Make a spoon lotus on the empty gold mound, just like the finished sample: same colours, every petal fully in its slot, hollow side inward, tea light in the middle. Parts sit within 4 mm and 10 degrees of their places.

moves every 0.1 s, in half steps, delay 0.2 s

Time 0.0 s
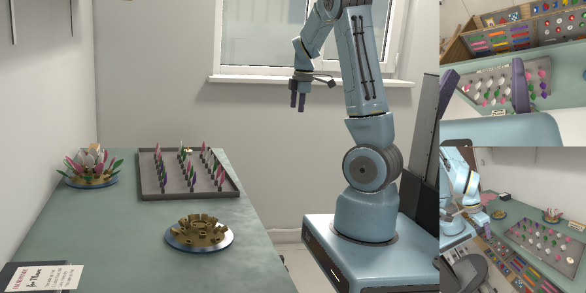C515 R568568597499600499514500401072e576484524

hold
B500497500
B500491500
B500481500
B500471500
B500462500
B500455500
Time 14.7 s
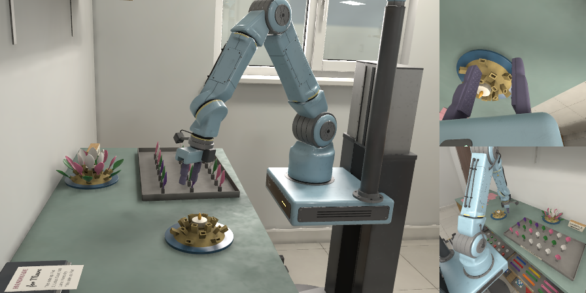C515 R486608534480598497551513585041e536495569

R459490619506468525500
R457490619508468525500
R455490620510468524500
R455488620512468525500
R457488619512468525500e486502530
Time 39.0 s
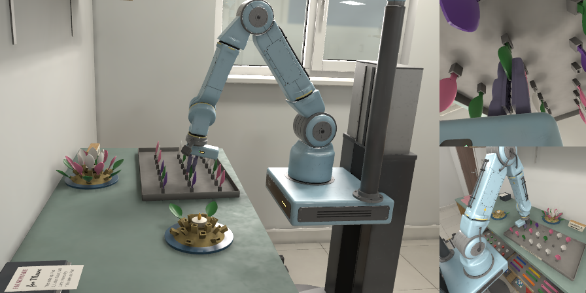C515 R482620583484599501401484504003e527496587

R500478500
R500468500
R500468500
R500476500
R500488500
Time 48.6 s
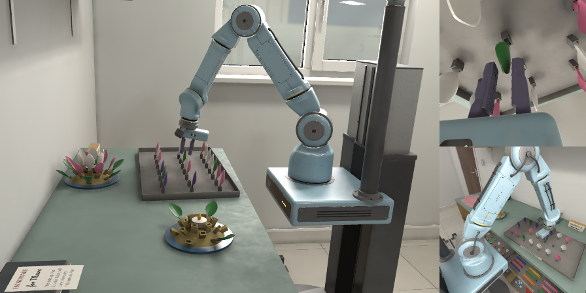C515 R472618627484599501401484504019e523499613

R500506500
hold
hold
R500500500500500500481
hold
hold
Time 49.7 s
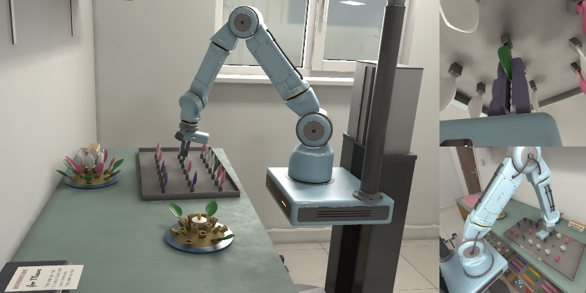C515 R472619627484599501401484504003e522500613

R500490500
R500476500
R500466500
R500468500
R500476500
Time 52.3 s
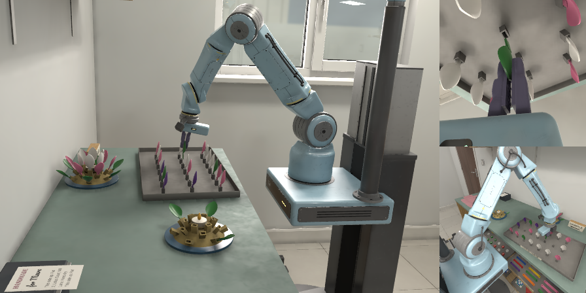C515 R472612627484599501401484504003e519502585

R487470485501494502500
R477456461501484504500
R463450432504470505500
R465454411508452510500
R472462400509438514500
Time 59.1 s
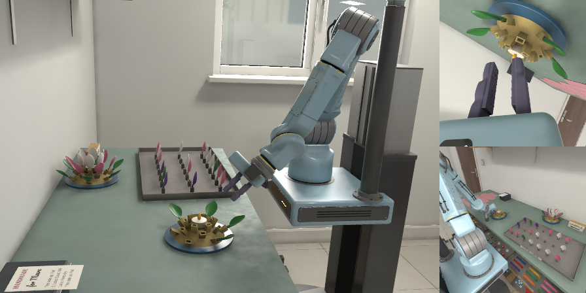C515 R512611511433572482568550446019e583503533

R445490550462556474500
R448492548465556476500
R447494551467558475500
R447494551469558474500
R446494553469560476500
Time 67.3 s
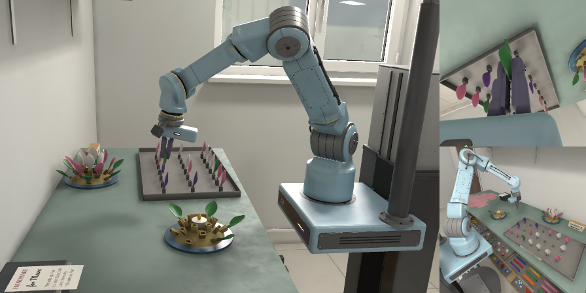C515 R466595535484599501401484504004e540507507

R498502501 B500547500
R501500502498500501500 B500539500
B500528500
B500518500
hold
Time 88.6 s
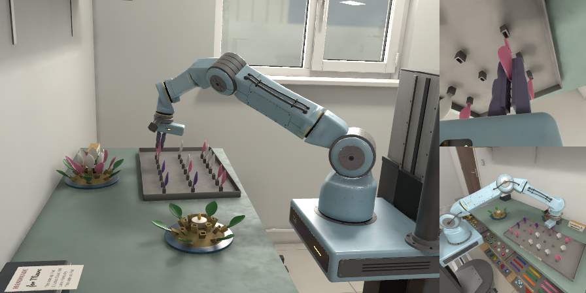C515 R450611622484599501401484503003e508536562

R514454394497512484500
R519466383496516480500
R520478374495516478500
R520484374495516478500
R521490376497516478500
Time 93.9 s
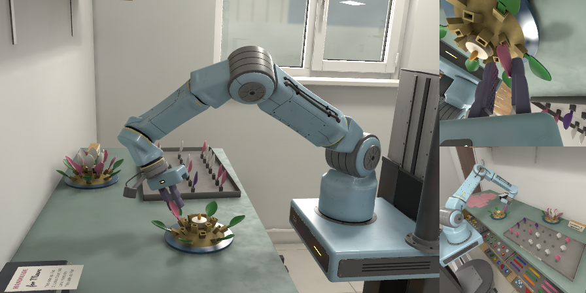C515 R477616502546588491425544549019e518529480

R489468518
R503478541497496505500
R518486568497492511500
R532492591497488518500
R538496603497482524500
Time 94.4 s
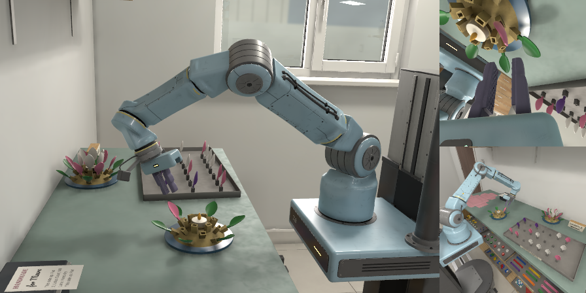C515 R474607509544589491423543547019e518522487

R540496609499480528500
R542496608499480528500
R542498608500480527500
R543500612501480529500e522458560
R544502610503480528500
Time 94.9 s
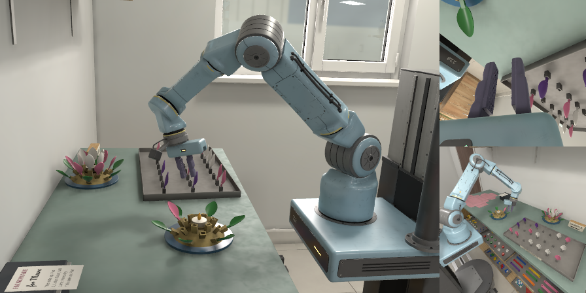C515 R483606535525597494409526533019e524511497

R544502610502480527500
R544502610504478526500
R543502608506480525500
R540504598506482523500
R536508591504486520500
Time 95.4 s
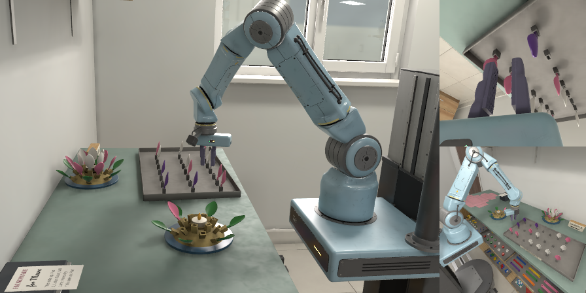C515 R495607565499600498401500515019e530500518

R527512569504490511500
R517512545
R509510520501500502500
R502504508501500502500
hold
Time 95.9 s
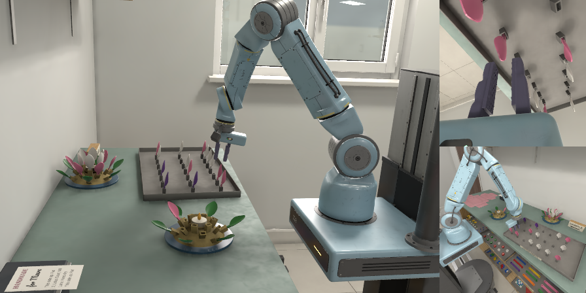C515 R503609586485599500401485503019e535497538

hold
hold
hold
R502514499
R503528501
R503534501
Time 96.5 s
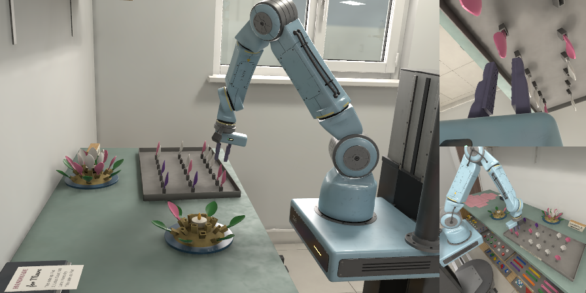C515 R503611587484599501401484503019e535498540

R500530500
R500524500
R500520500
R500514500
R500510500
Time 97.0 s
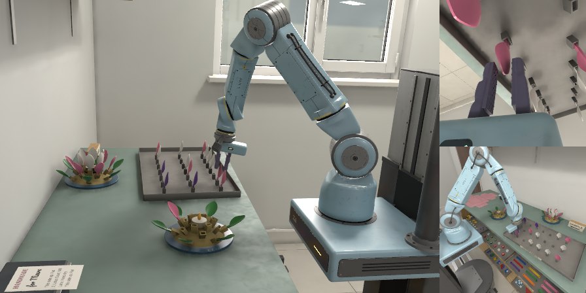C515 R503618588484599500401484503019e531501543

R500506500
hold
hold
R500500500500500500481
hold
hold
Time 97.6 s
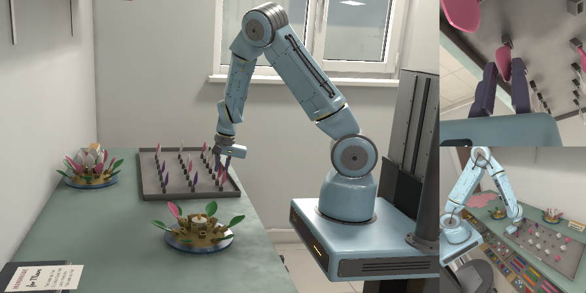C515 R503620588484599501401484503019e530502545

hold
hold
hold
hold
R500496500
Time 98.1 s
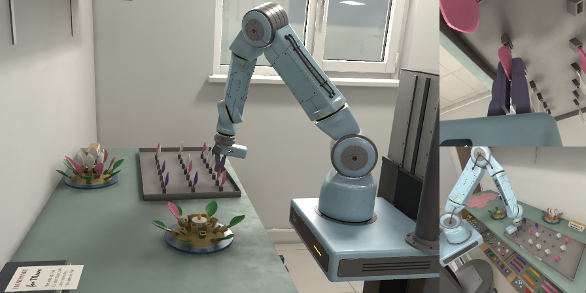C515 R503620588484599501401484503003e530502545

R500490500
R500478500
R500466500
R500466500
R500476500
hold
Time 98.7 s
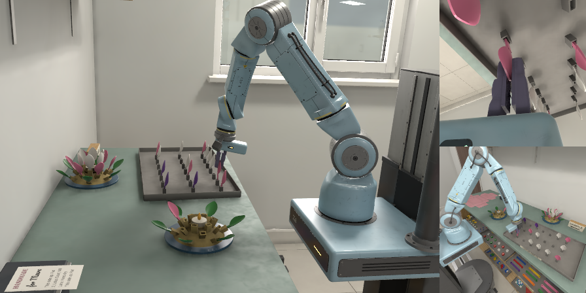C515 R504614588484599501401484503003e533499541

hold
R500500500
hold
R499498498500502500500
R497492490499504498500
R494484475497508499500
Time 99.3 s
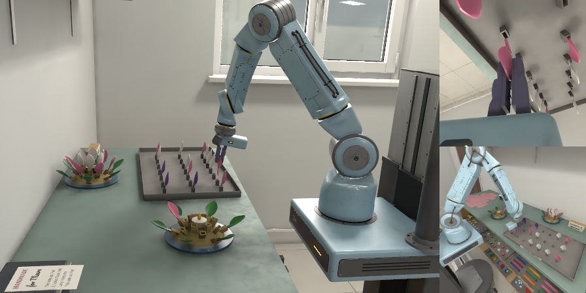C515 R503612587484599501401484503003e534498540

R491484454491520497500
R488488437483536493500
R484492423479548488500
R484496417478554484500e478514433
R483498415477558482500
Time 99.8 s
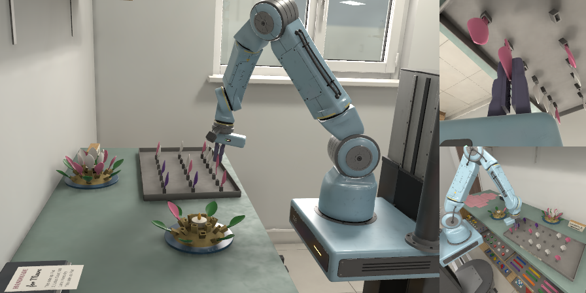C515 R501608576488599495404490525003e533498529

R482498413479558480500
R485500415480558477500
R484500413480558477500
R484500411481558475500
R484500413483558472500
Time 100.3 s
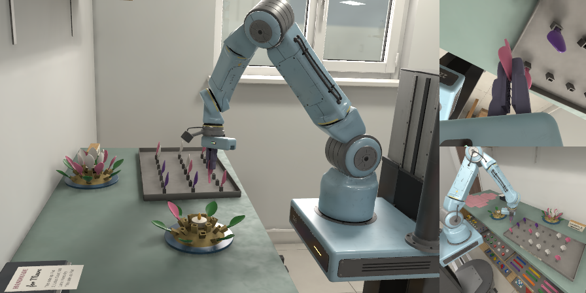C515 R497608552500598478432516571003e529502512

R484502411486556469500
R484502411488554468500
R485504415488550470500
R486506425490540476500
R492510442495526485500
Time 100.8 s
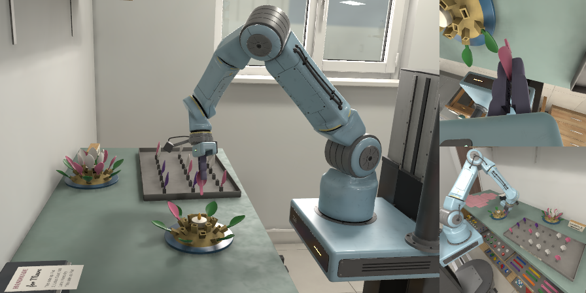C515 R493608528512592462484539591003e526509498

R495510459498512492500
R498506480
hold
hold
hold
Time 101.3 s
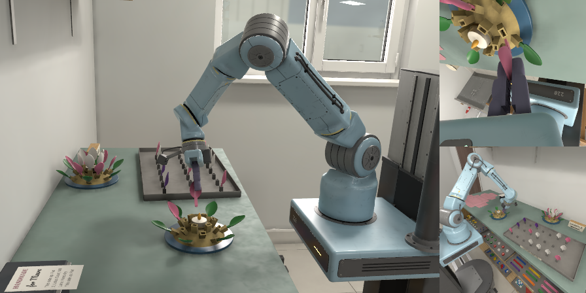C515 R491610516515589457504543590003e525512492

R499510492497500499500
R499520484
R500524481498500501500
R503520484
R504518486
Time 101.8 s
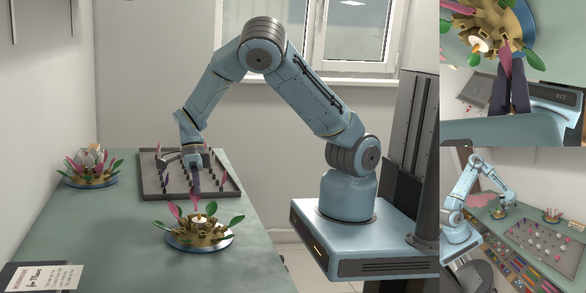C515 R491613514515588455504544589003e524513492

R503516489
R501512491
R500508494
hold
hold
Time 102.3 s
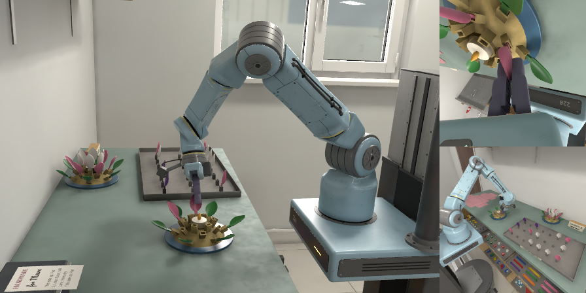C515 R492617511515588455504545589003e523516489

R500500500
hold
hold
hold
R500500500500500500513
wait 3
R499500503
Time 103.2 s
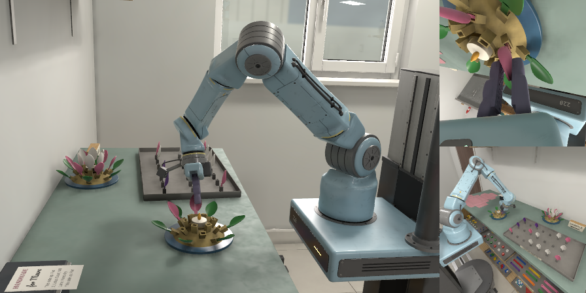C515 R492617511515588455504545589019e523516489

R499496511
R497484518
R493462525
R491448537
R494452552501496502500
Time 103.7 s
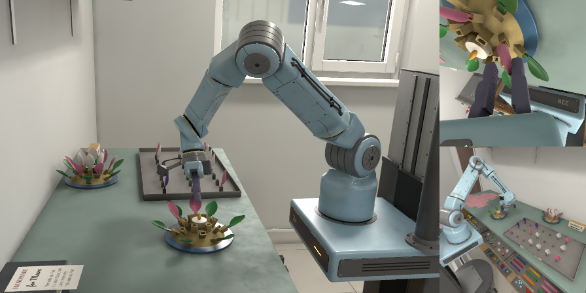C515 R491614514515588455504545589019e524513492

R494464573502490506500
R497478600504480511500
R497486619506472519500
R498492625507466523500
R498496625508462525500
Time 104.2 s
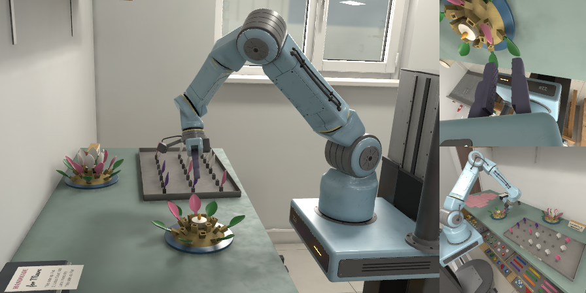C515 R489604534513590458491543590019e523508507

R498498625509460522500
R498500625511460522500
R500502622511462522500
R498502625511460522500
R500502624513460519500
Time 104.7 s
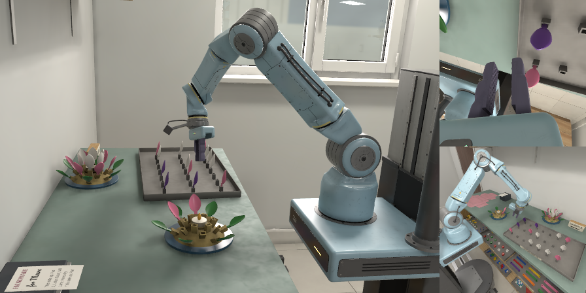C515 R489603568505595469451529582019e521508529

R500502624514460518500
R500504624514460518500
R500504622514460517500
R499504620515460514500e501526573
R500506622517460513500e503530573
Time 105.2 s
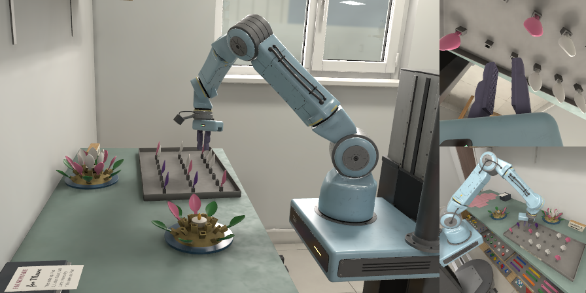C515 R489604602497598481420509559019e521512551

R499508620517460513500e508532577
R502508623517458513500
R502508621519458513500
R500510618518462511500
R500512609515472508500
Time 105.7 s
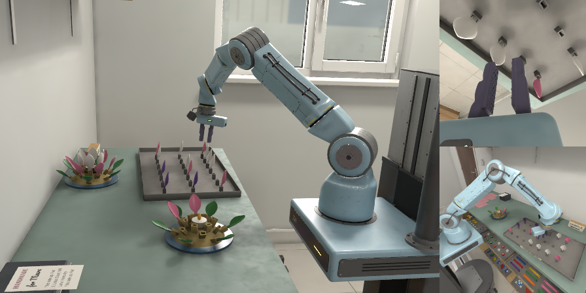C515 R489606636489599493403491524019e524522573

R499514595510480505500
R498514564
R497512537503498501500
R496508514
R499502503500500500500
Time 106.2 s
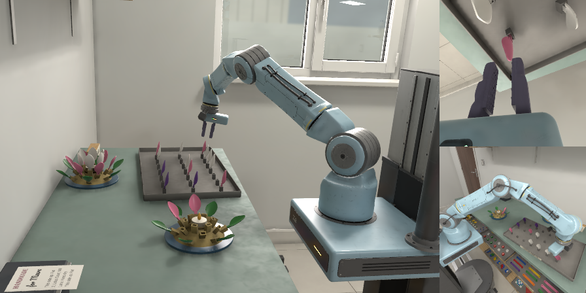C515 R489609660484599500401484503019e528534589

hold
R500500500
R498506501
R494518502
R492530502498500501500
R494532502
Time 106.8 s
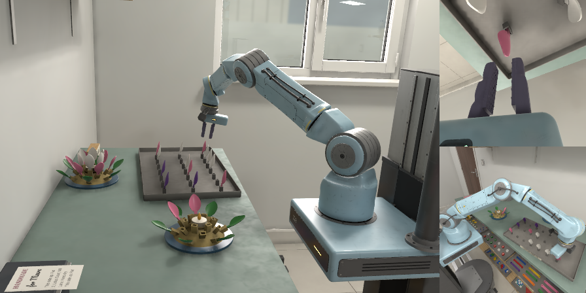C515 R489610661484599500401484503019e528535590

R496528501
R497524499
R498520501
R500514500
R500510500
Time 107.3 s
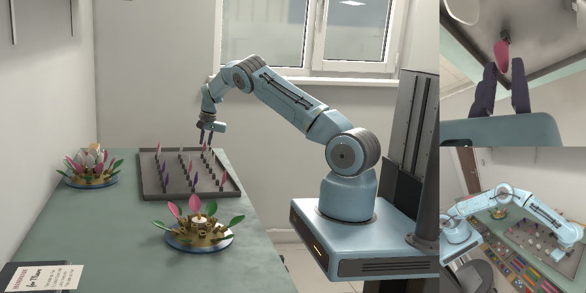C515 R487618661484599500401484503019e526540592

hold
hold
R500500500500500500481
hold
hold
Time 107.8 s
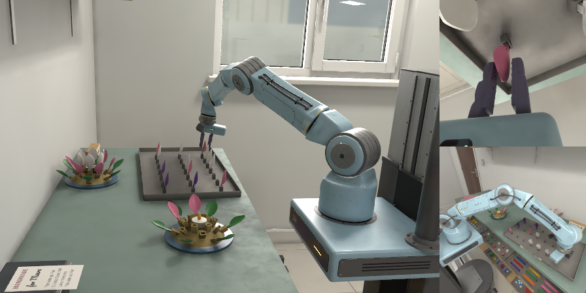C515 R487620662484599500401484503019e526540592

hold
hold
hold
hold
R500498500
